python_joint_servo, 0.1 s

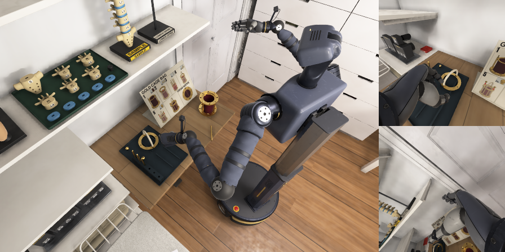R joints 47 43 -25 102 -89 43 -111, 600 -123 1373, 1 100 -4, 100 -1 -9, 96, tips 15 -12 123, 21 106 124, 4 106 125, -13 107 122, -28 104 102. L joints -52 51 30 123 9 -47 115, 385 515 1019, 59 -18 -79, -33 -95 -3, 19, tips 15 -23 125, 15 -71 125, 6 -44 74, -9 -40 66, -21 -39 59. Torso joints 860. Base. Camera -244 752 2058, 48 -30 -82, -53 -85 0
right.servo_j([0.829, 0.748, -0.436, 1.782, -1.545, 0.759, -1.943])
right.gripper.move(0.096)
right.move_thumb(0.015, -0.012, 0.123)
right.move_index(0.021, 0.106, 0.124)
right.move_middle(0.004, 0.106, 0.125)
right.move_ring(-0.013, 0.107, 0.122)
right.move_little(-0.028, 0.104, 0.102)
left.servo_j([-0.904, 0.892, 0.518, 2.142, 0.160, -0.825, 2.004])
left.gripper.move(0.019)
left.move_thumb(0.015, -0.023, 0.125)
left.move_index(0.015, -0.071, 0.125)
left.move_middle(0.006, -0.044, 0.074)
left.move_ring(-0.009, -0.040, 0.066)
left.move_little(-0.021, -0.039, 0.059)
torso.move(0.860)
base.move(0.000, 0.000, 0.000)

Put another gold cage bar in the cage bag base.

right.servo_j([0.830, 0.747, -0.438, 1.781, -1.547, 0.758, -1.941])
left.servo_j([-0.881, 0.844, 0.570, 2.016, 0.185, -0.792, 1.979])
left.gripper.move(0.020)
left.move_index(0.014, -0.071, 0.125)
left.move_ring(-0.010, -0.040, 0.066)
